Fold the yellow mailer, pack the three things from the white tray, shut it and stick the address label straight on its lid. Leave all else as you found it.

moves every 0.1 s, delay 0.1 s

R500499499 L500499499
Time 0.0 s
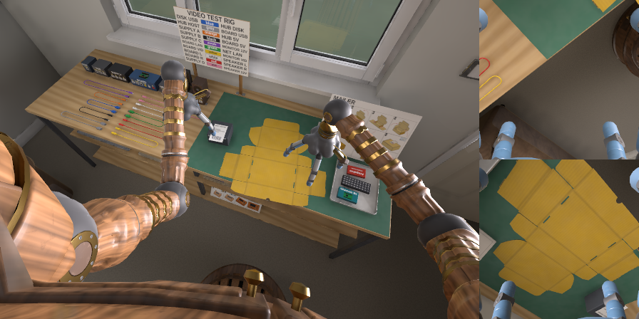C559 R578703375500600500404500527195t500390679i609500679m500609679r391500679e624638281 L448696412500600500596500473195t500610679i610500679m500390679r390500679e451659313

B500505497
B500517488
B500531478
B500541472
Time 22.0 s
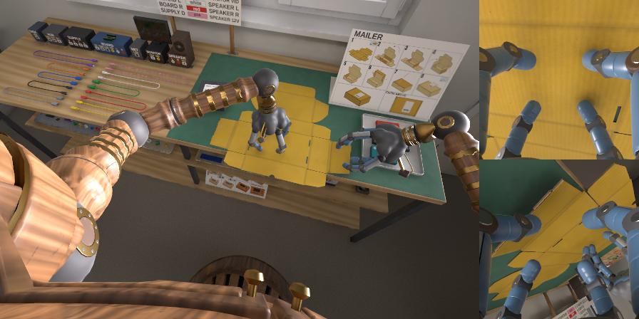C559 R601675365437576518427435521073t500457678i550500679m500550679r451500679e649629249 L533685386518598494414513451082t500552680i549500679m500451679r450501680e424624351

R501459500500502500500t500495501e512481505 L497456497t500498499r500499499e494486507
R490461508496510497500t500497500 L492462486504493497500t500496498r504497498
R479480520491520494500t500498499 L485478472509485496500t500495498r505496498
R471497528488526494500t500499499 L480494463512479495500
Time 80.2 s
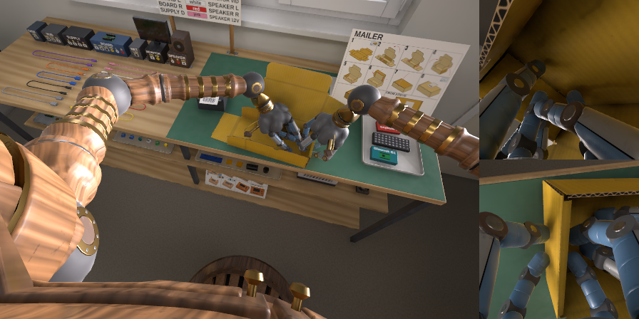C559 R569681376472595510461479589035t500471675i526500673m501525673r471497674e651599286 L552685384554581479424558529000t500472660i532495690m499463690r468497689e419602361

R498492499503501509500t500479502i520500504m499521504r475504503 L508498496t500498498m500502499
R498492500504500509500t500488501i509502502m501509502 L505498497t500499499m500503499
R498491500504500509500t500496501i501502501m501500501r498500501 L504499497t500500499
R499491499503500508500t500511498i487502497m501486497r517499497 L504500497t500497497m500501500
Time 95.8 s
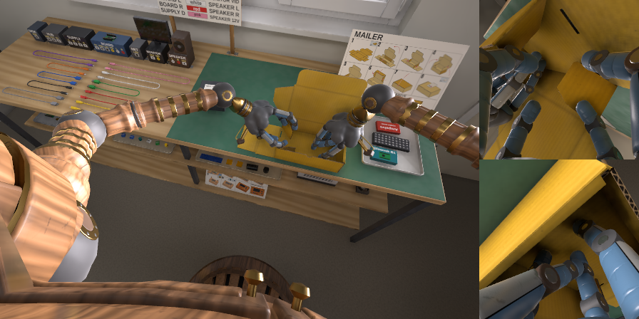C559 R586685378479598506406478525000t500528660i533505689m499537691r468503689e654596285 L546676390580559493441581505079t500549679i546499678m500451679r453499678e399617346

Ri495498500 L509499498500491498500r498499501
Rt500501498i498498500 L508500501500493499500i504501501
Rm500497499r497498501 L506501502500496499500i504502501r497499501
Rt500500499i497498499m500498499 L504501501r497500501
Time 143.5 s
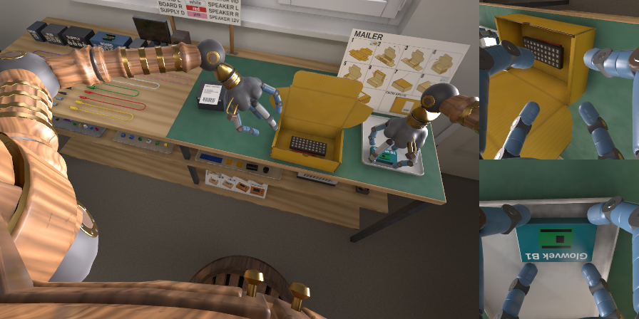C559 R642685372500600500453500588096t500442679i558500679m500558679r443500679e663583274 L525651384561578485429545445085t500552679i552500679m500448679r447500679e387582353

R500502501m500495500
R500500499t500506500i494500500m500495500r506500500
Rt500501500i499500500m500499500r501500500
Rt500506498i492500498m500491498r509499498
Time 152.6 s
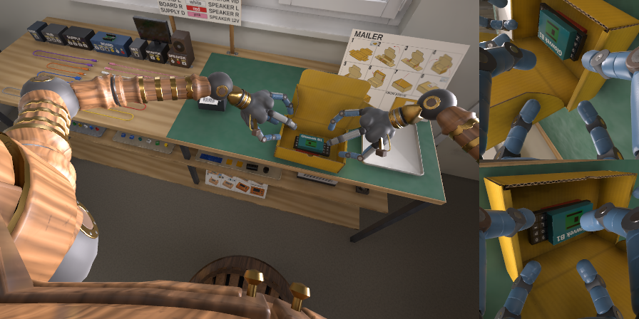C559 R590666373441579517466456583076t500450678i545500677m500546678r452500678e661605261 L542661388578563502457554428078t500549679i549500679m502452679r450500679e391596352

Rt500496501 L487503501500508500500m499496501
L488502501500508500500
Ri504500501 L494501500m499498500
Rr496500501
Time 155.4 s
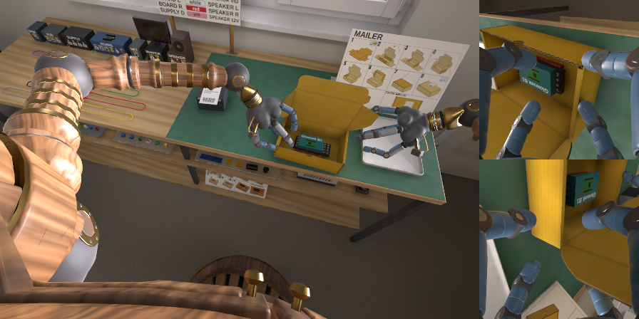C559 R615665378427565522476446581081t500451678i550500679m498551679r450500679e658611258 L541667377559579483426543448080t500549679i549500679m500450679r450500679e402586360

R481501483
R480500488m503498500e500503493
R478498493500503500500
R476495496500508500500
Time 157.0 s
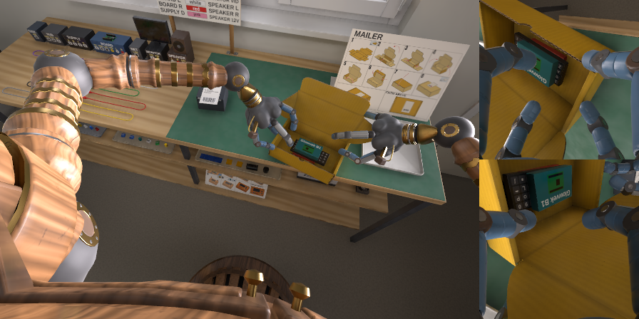C559 R594661373435563542500445584080t500451678i550500679m500550679r448501679e659617240 L540666378558579483426543447080t500550679i549500679m500450679r448501679e402586361

R514504494499489500500r506497499 L500499498r507497499
R521506495500488500500 L500489498r507498498
R530506497500486500500e501491522 L500475499t500497500i498500500m500502500r505499499
R536498492500487500500r498500501e504486516 L491476502500500498500t500492500i493500500m500507500r500501500
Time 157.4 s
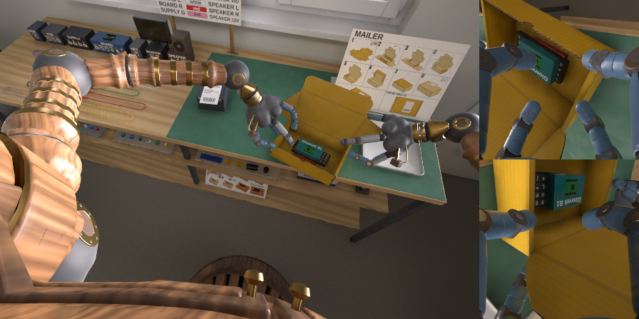C559 R602664370429564530485445582080t500451678i550500679m500550679r455498678e659616244 L541663377559579483427543448080t500550680i549500679m500450679r454498678e401586360

R538488483500492500500i499500500m500499500r499501501e507486502 L477487506499500496500t500487500i487500500m500513500r497502501
R527485488499496500500t500506500i494500500m500493500r504502501 L469494508498501494500t500486500i487500500m500513500
R512486501t500511500i489500500m500488500r511501500 L468496509498501494500t500486499i487500499m500513499e474516481
R503489510t500511500i489500500m500488500r511501500 L468498510498500494500t500487499i487500499m500513499
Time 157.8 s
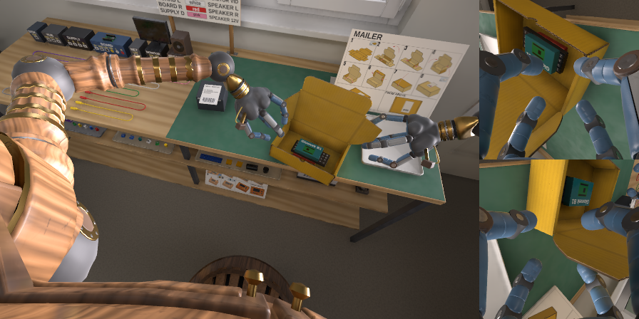C559 R615660366426564522477445581074t500453678i547500679m500547679r456500679e661611246 L531658381563575481429547447054t500536680i537500679m500462679r452499679e392586356

R502490513t500511500i488500500m500488500r512500500 L469498510498500495500t500493499i489500500m500512500
R503490512t500511500i488500500m500487500r512500500 L471496512498500495500t500495500i495500500m500505500
R503489511t500511500i488500500m500487500r511500500 L474494515499500495500t500499499i498500499m500503499r502500499e487514485
R503489511t500507500i493500500m500494499r505500500 L483493520499500496500t500488494i484500491m500515491r519500494e497507495
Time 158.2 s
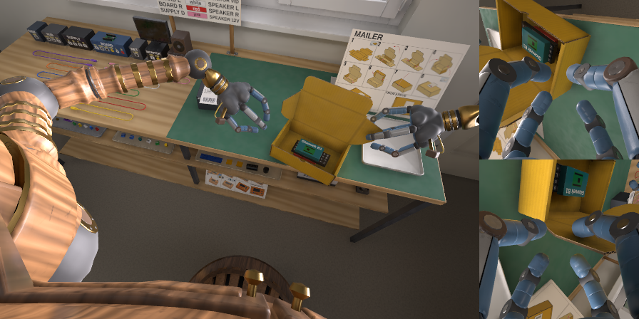C559 R617656371426564521476446581045t500468679i533500679m500532679r470500679e662608251 L519656386569569480433551446033t500526679i527500679m500473679r452500679e382593347

R502489511t500504501i503501500m500494500r504500500 L495491525499500497500t500499500i498500500m500502500r503500500e509504505
R503489512t500505497i492501496m500491496r508500496 L505491528499500498500r505500501e517502512
R503490512t500513492i479500489m500480489r520500489 L509491528499500498500r504500503e521501515
R500491512t500514492i476500488m500479488r521500488 L511490526r509500501e522499516
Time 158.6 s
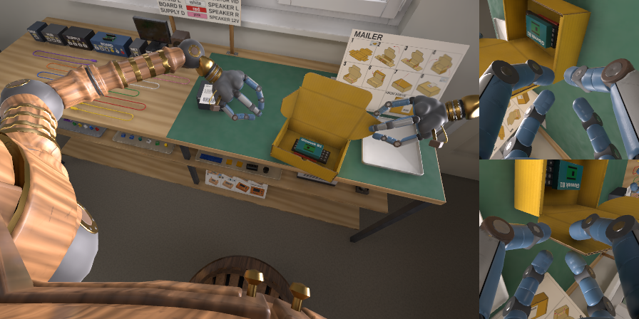C559 R619651377426564521476446581029t500474678i528500678m500523678r478500677e662605256 L517652397572566478435553445026t500523678i523500678m500477678r459500678e384595347

R498492512t500508495i486500493m500488493r512500493 L513490526500500499500r511500501e524498516
R496494513t500500501i498501500m500499500r501500500 L517492523t500499499i498500499m500502499r507500499e527498517
R494496513t500501500i497501499m500497499r502501499 L521495520t500490495i485500492m500515492r514500493e527497516
R494497508r503501499 L516497512t500501500i501500500m500499500r506500499
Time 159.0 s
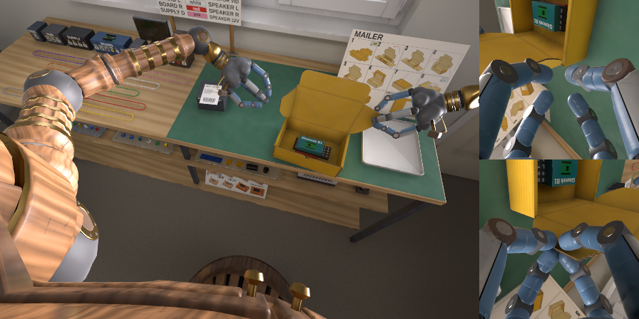C559 R618649383426564521476446581010t500482673i515499672m500512671r489499671e661602262 L524649408573564477436553445027t500523678i523500678m500477678r470500679e393594354

Rt500503499i494502497m500495498r505501498 L507498504i504500502
R499498499t500503499i494502497
Lm500496502
Rt500501500i496502499m500497499r504501499
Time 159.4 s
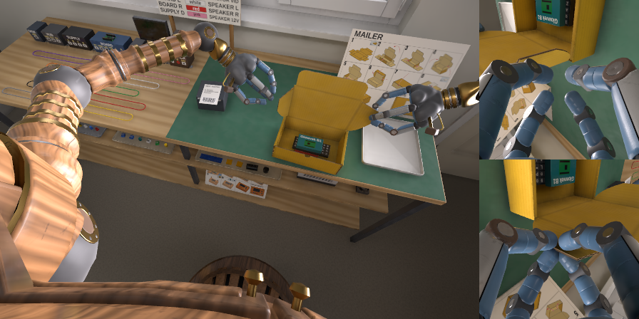C559 R617648384426564521476446581008t500484673i514499672m500511672r489499672e661602264 L528648410573565478436554445029t500524678i524500679m500476678r475500678e398593357

Rt500499501i499502500m500499500r501501500
Rt500498502i501502501m501502502r498501502
R498499499t500496502i503502501m501504502r496500502 L499500500
Rt500495502i506501503m501506503r494500503
R498500499t500494503i511500505m501513505r488500505
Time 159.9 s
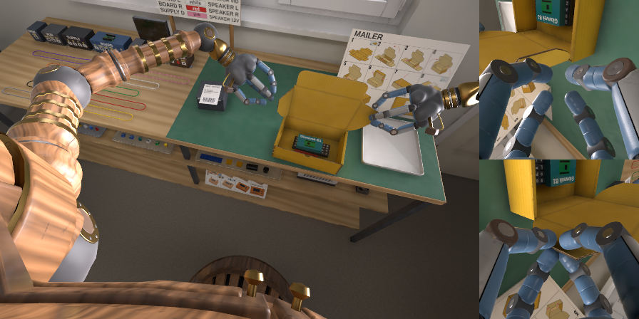C559 R617649384426564521477446581012t500482675i515500674m500514674r487500674e661602264 L527649411573565478436554445030t500525678i524500679m500475679r475500678e398593356

Ri509500505m500512505
Rt500497502i505500503m500507503r493500503
hold
hold
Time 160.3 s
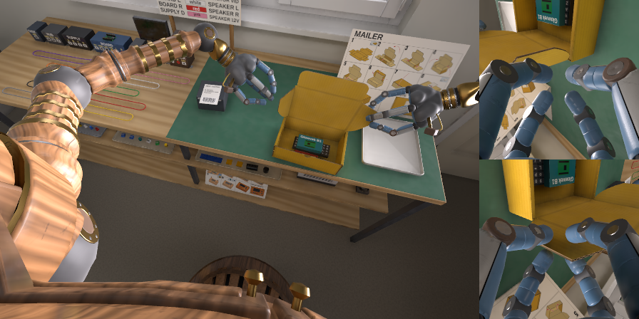C559 R616649384426564521477446581030t500475679i525500679m500525679r476500679e661602264 L527649411573565478436554445030t500525678i524500679m500475679r475500678e398593357

R499498499
L498498498
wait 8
R499498499
hold
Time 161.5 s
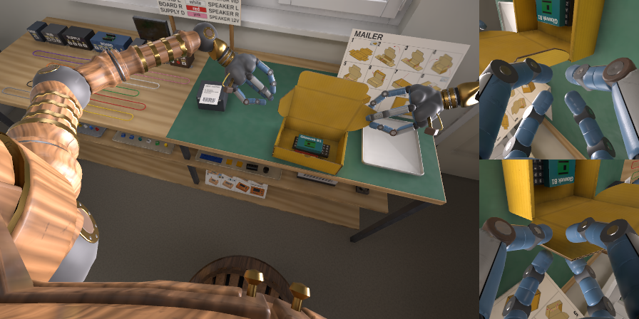C559 R616649384426564521477446581030t500475679i525500679m500525679r476500679e661602264 L527648411573565478436554445030t500525678i525500679m500475679r475500678e398593356

hold
hold
R493499495500503499500 L518499495501502499500
R486499492500505499500 L536499492501505499500e531502514
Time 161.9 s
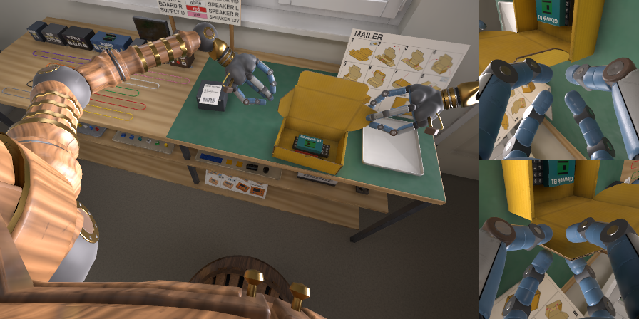C559 R616648384427564522477446581030t500475679i525500679m500525679r476500679e661602264 L528648411573565478436554445030t500525678i524500679m500475679r475500678e398593356

R483499496 L536499491500504500500e530500513
R483499502 L524498493e519499508
R484499504 L514499494
R487498502 L508499495
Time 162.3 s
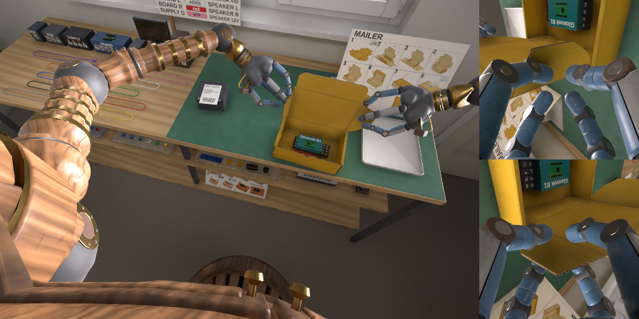C559 R609648384428565525480446582030t500475679i525500679m500525679r475500679e661603261 L541648407572564475434554448030t500525678i523501678m500475679r475500678e407593361

R491498499 L505499494i502499501
R494499496 L502499493
R494500490 L499500488
R492501484 L496501483i504499501
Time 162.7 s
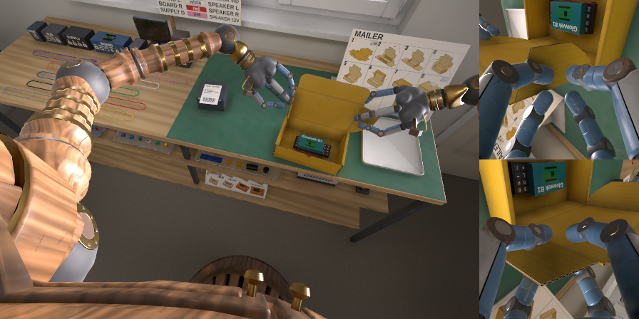C559 R606648383428565525480446582030t500475679i525500679m500525679r475500679e661604261 L543648405572564475434554448030t500525678i522501678m500475679r475500678e408593361

R491504479e502506484 L493504478i504499502e489503494
R491507476e502507481 L491507476i504499502e487503493
R492511476e500510481 L491511477
R492514478500500501500e498512483 L492514478
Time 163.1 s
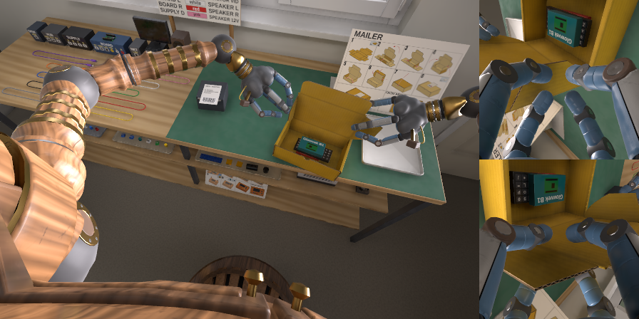C559 R603651374428565525480446582031t500475679i525500679m500525679r475501679e662607253 L540651396572564475434554448030t500525678i525499679m500475679r475500678e402594358

R492516481m500499500e497512485 L493517480
R493519482r501499500 L494518482i500500499
R494520484 L494520484i499501499
R494521486 L494521486i498501499
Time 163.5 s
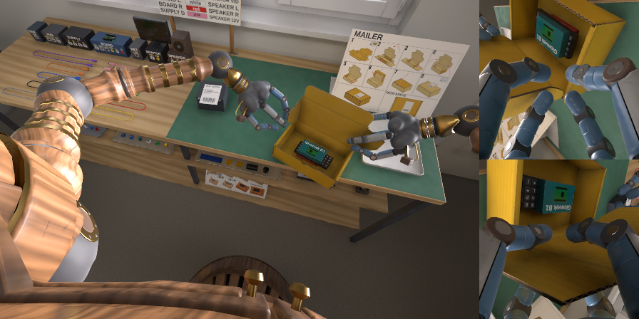C559 R600659366427564525481446582031t500475679i525500679m499526679r475501679e661612245 L538659388573564475434555448030t500525678i526499679m499475679r475500678e397598354

R495522488 L495523488
R495523490m502497499r500499500e496509496 L497521492i499500500e501510496
R497514494m504495498e498503501 L498513495
hold
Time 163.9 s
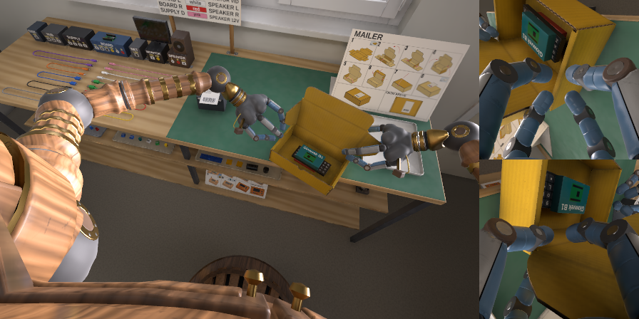C559 R599667363427564526481445581031t500479677i525500679m498530681r475503679e659618240 L536668384573564475434554448030t500525678i525500679m499476678r475500678e395604351

Rt500495503m504492497r500496500
Rt500494503m505490496 Lm501499501
R499503498t500490504i503500500m505492496r497495500 L499498500t500503501i503500500m501496501r497500501
R503497498t500488504m506492495r496495500 L496492503
R509490498t500487504i503500500r495494500 L492486506t500503500m501495500
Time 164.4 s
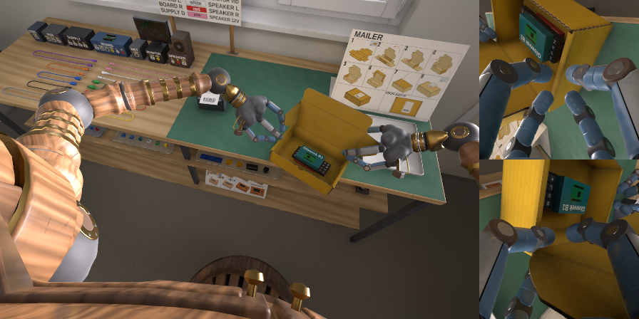C559 R599668362427564526481445582031t500480677i525500679m498530681r475503679e659618240 L536669384572564475434554448030t500525679i525500679m500475679r475500678e395604351

R519484497t500488504i502500500m506493495r497498500 L484481510t500501500m500498500
R526481499t500499501i498500500m501498499r502501500 L479477513t500496500i497500500m500504500r503500500
R526482510t500509497i492500497m498496499r508502497e506485514 L479468514t500491500i491500500m500511500r506500500e490483502
R522486523t500518492i481500491m497487494r519502491e504484527 L486459514t500494500i495500500e494476506
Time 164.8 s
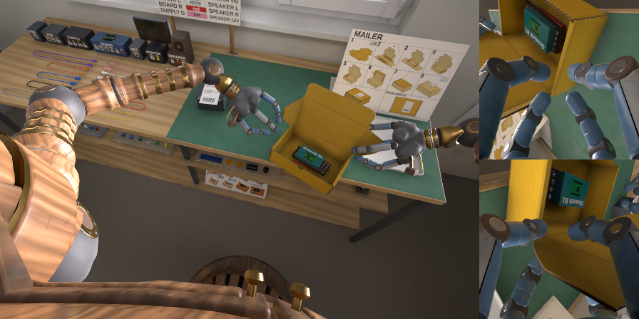C559 R606662362428564525481446582036t500467681i528500679m503523676r471498679e660614239 L530661388572564475434554448036t500527679i527500679m500472679r473500679e391601350

R521488529t500523487i473500483m498477486r527501484e502486533 L499457512500500501500t500494500i494500500m500507500r506500500e502474511
R519490527t500516491i480500488m499482489r520501488e500488531 L514460508501499502500t500499499i498500499m500502499r502500499e511474516
R512493516t500504499i494501498m500495498r504500499 L530468502502499503500t500494497i491500496m500508496r509500496e521475520
Rt500499501i499502500m501498500r500500501 L541476496503499503500t500498500i497500500m500501500r503500500e530475523
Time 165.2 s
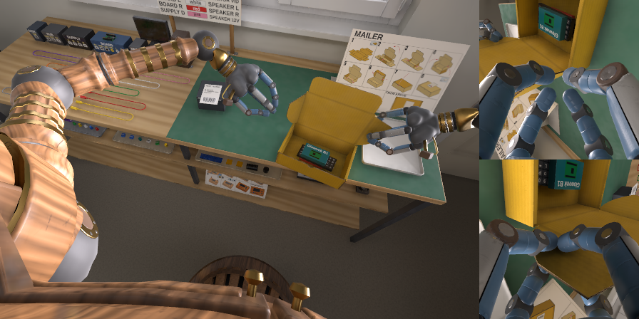C559 R615657371427564524480446582008t500485673i512499671m499512671r489500670e662608251 L528645393572565476434554448019t500520679i521500679m500481679r479500679e391589354

R500498498t500500501i498502500 L546480493503499503500t500496498i494500497m500506497r506500497e535476523
Ri498503499m502498499 L546480494503498503500t500492496i489500493m500512493r512500493e539477522
Rt500499501i501503501m502501501r498500501 L546481495504498503500t500501501i501500501m500498501r499500501e540476520
Rt500497502i504503502m503504502r496500503 L545482495504498503500e542475518
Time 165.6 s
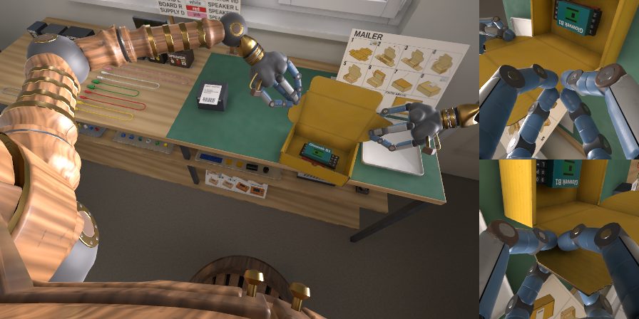C559 R617656374427564525480446582010t500484674i513499673m499513673r488500672e662607252 L549634392568570480431552449007t500514676i513500676m500488676r487500676e405577364

Rt500495503i506503503m503505503r494500504 L545481495503498503500r495500504e545474516
R499498499t500497502i505500503m501505503r494500504 L542482495503498503500
Rt500498502i504499503m500505503r495500503 L525489496
R498499499t500496502i507499503m500509504r493500503 L507495499
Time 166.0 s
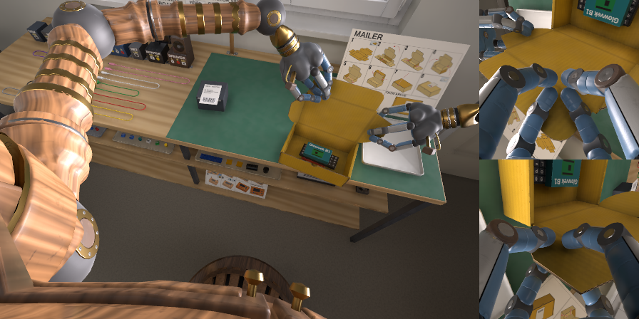C559 R617656374427564525480446582018t500480677i517501676m500517675r482500676e662607252 L569627390564575485430550450014t500517679i517500679m500484678r483500679e423565370

Rm500509504
hold
Rm500501501r498500501
hold
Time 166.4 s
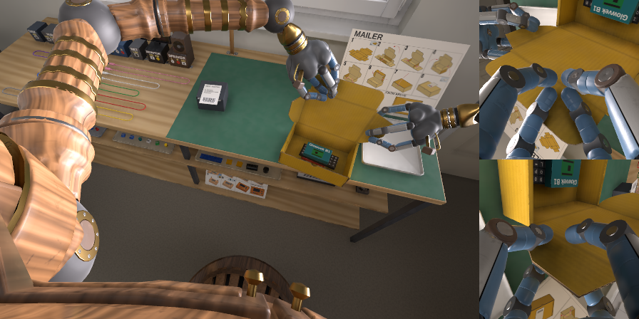C559 R617656374427564525480446582031t500476679i524500679m500526679r476500678e662607252 L571626390564575486430551450015t500517679i517500679m500483679r483500679e425564371

Rm500498499
L499500499
R500500500
L499500500
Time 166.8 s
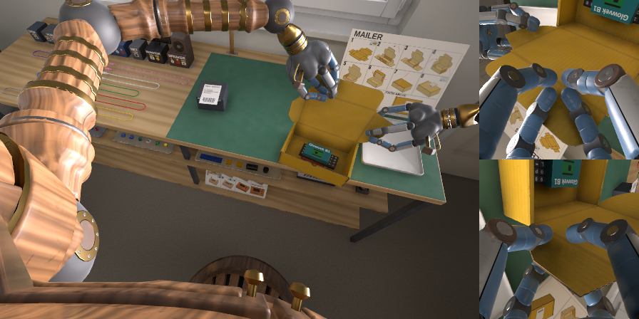C559 R617656374427564525480446582030t500476679i524500679m500525679r475500679e662607252 L571626390565575486430551450015t500517679i517500679m500483679r483500679e425565371

hold
Lr499499500
hold
R502498497t500496500i504500500m500503500r496500500 L496499495t500504500i504500500m500496500r495499500
R514497492t500491500i509500500m500509500r491500500 L489499486t500509500i510500500m500490500r488500500
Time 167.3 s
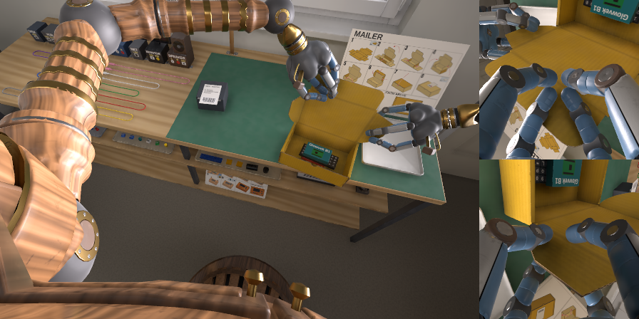C559 R617656374427564525480446582029t500476679i524500679m500525679r475500679e662607252 L571626390565575486430551450015t500517679i517500679m500483679r483500679e425565371

R526495487t500486500i515500500m500514500r486500500 L483500477t500512500i512500500m500488500r487500500
R530493485t500483500i518500500m500518500r483500500e505493493 L480501473501500501500r491500500e483492496
R528493484t500483499i518500500m500518500r482500500e505492493 L479505475502501504500e487485497
R525495481e504495489 L477513479504502510500
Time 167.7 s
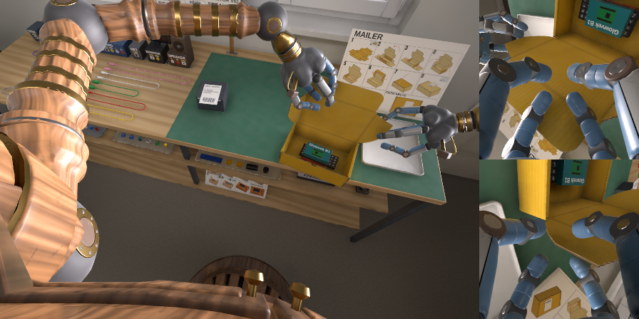C559 R627655370427564525480446582055t500462679i537500678m500537679r463500679e663606248 L565626382564575487430551450036t500529679i527500678m500473679r471500679e418562369

R514496475t500494500e503499482 L475521482507503514500
R493497466e501505469 L475527484509503517500
R474499461499500499500e499509462 L476529487509503519500
R463502468498502496500e498507467 L479531491509504518500
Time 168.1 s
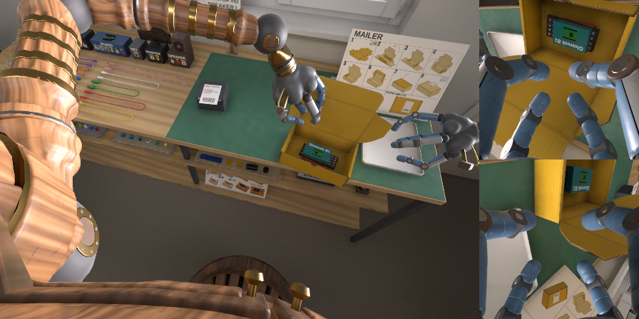C559 R632653358427564525481446582079t500451679i549500679m500549679r451500679e664606237 L554636374548587493420541457040t500530679i529500679m500471679r470500679e418550369

R458504480498503494500e499503480 L482532495509503517500
R456507494497504493500e501498495 L488533501507502514500
R456509503496505492500e503494509 L494533506505502511500
R457509507496505491500e504491518 L497533508505502510500
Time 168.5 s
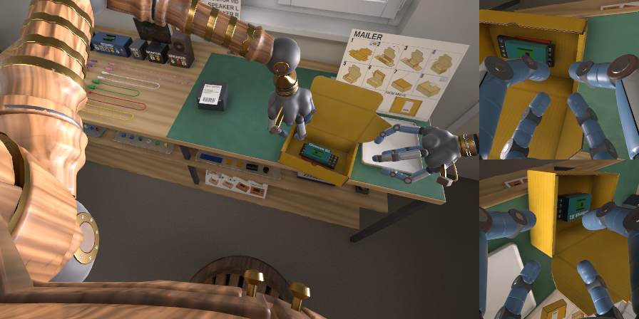C559 R618655350433569527480449584079t500450679i549500679m500549679r450500679e664607227 L546649373528596502410527465040t500530679i529500679m500470679r470500679e431543371

R463508507496504492500 L498528508505501508500
R479503503498503495500 L499514503
R493499500
L499498498
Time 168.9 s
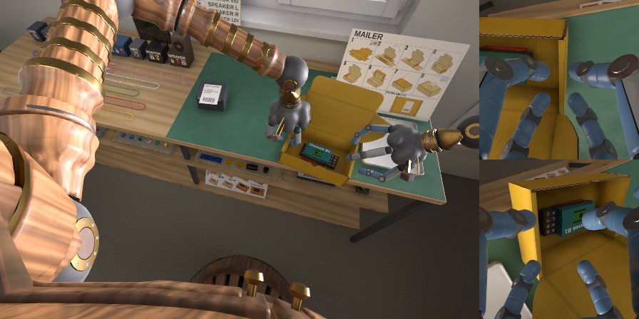C559 R601660352445579526481457588079t500450679i549500679m500549679r450500679e666604232 L545662376516598508407517468040t500530679i529500679m500470679r470500679e440547372

hold
R499501499 L500503500499500500500
R499507500 L500512502497500502500
R499512500 L501519504495500502500
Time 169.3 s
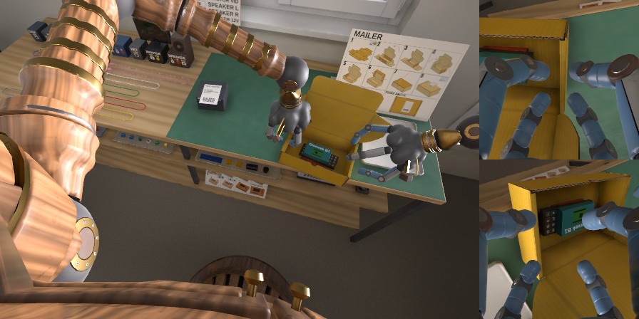C559 R601660353445579527481457588079t500450679i549500679m500549679r450500679e666604232 L545663376515599508407517468040t500530679i529500679m500470679r470500679e440547373

R498514499 L501520504495500502500
R497513499 L500519502t500496500i497500500m500504500r503500500e509515501
R497513499e497505503 L500518501499500501500t500490500i491500500m500509500r509500500e509513501
R498512499 L499515500t500488500i489500500m500512500r511500500e507515501
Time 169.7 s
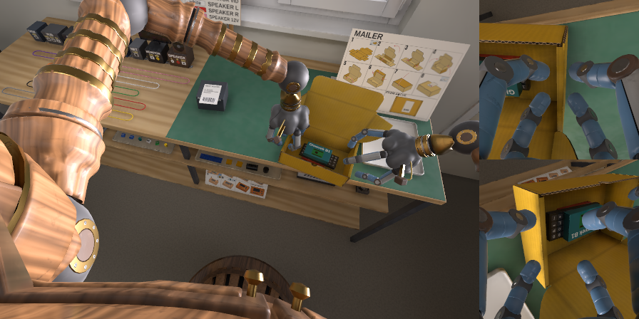C559 R601665352445579527481457588079t500450679i549500679m500549679r450500679e664607232 L546671377512599501406512467039t500529679i529500679m500471679r471500679e444554373

R498512500 L499509500499500500500t500488500i488500500m500512500r512500500e503509500
R497512500 Lt500498498i497500498m500504498r503500498
R495506501 Lt500495495i492500494m499508494r507500494
R495500502 Lt500491492i486501489m499515489r514500490
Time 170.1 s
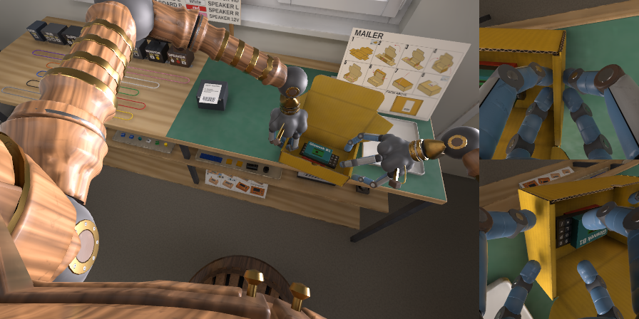C559 R600671353445579527481457588079t500450679i549500679m500549679r450500679e663609232 L546675378511599500406511467017t500518680i519500679m501481680r481500679e445557373

R493500501 Lt500492495i488501492m499512492r511500493
R494499501 Li490501495r509499496
R495499501 Li491502495m498510494r507498496
Lt500492496i489502494m498511494r509498495
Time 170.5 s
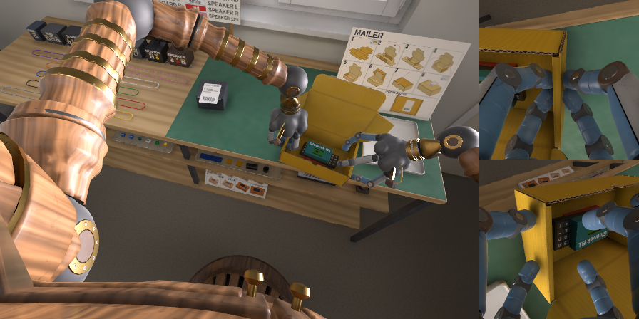C559 R598671353445579527481457588079t500450679i549500679m500549679r449499679e663610233 L546675378511599500406511467014t500517676i517499676m501484676r484501675e445557373

Rr502502500 Lt500491495i487502492m498513492r511498493
Lt500489494i485503491m498515491r513498492
Rr502503500 Li484503491m497516491
Rr503503500 Lr513497493
L499499499i485503491
R496499502500499501500r503503500 L498499500
R494499505500498501500r503504500 L496498501500499499500
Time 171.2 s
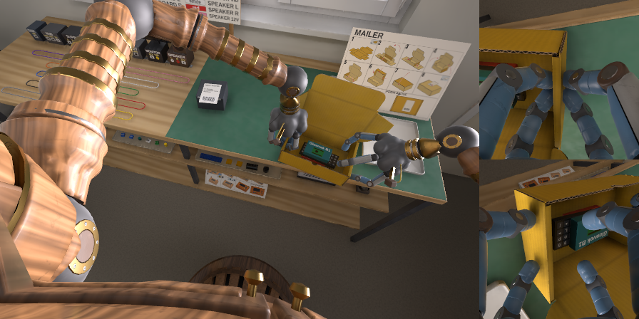C559 R598671354445579527481457588080t500450679i549500679m500549679r449499679e663610234 L546675378511599500406511467013t500517676i516499676m501484676r484501675e445557373

R492500509501497500500 L493498503500497499500
R490500512501496500500 L490498504500496500500i485504491r513496493
R489499514500495501500 L488498505500496500500
R488499515500495501500r504503499 L488498506500496499500
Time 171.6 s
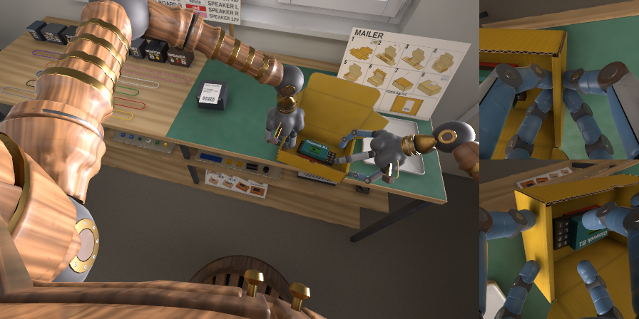C559 R596671357444579525478457587079t500450679i549500679m500549679r449500679e663610239 L543675380511599501407510464013t500517676i516499676m501484676r484501675e442557373

R486499517500495500500r504503499 L487499507500495499500e489498499
R486499518501494500500e495498530 L486498507500495499500i485505491r513495493
R487499517501494501500 L487497507500495500500
R487499515500495501500 L488497506500495500500
